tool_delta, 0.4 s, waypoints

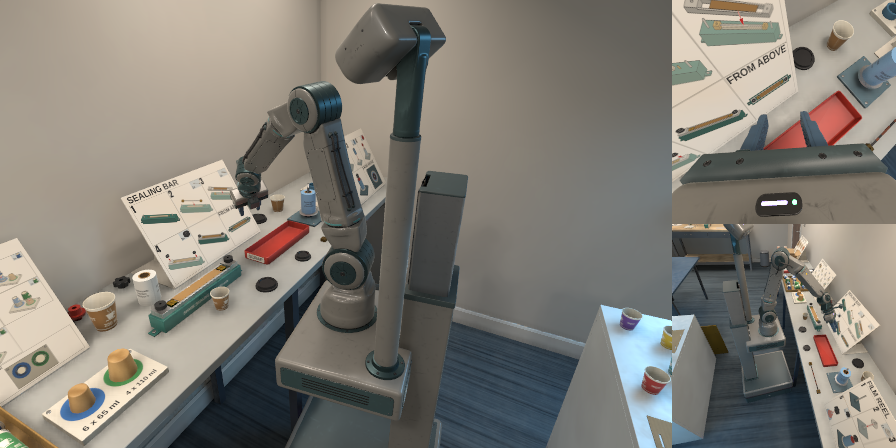R -285 542 1211, -18 80 58, 86 -16 49, 46. Base. Camera 694, 1 44 90, 100 -1 0

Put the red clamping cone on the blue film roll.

R479389453528494458500 B500500500
